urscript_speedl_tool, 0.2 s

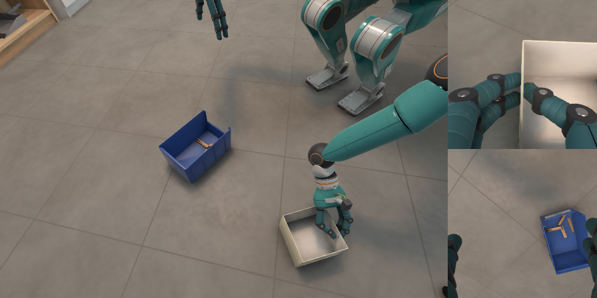R -68 363 735, 0 100 0, 53 0 -84, 126, tips 0 -75 146, 12 74 147, -12 74 147. L 279 681 150, 19 67 -72, -97 1 -24, 0, tips 0 7 145, 12 -7 146, -12 -7 146. Camera 763, -5 83 56, 100 6 0

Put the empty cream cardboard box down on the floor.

speedl(in_tool([0.000, 0.000, 0.000, 0.00, 0.00, 0.00]), a=5) # right
rq_move(0) # right
set_thumb([0.000, 0.000, 0.000]) # right
set_index([0.000, 0.000, 0.000]) # right
set_middle([0.000, 0.000, 0.000]) # right
speedl(in_tool([-0.020, 0.001, 0.021, -0.02, 0.00, 0.01]), a=5) # left
rq_move(255) # left
set_thumb([0.000, 0.000, 0.000]) # left
set_index([0.000, 0.000, 0.000]) # left
set_middle([0.000, 0.000, 0.000]) # left
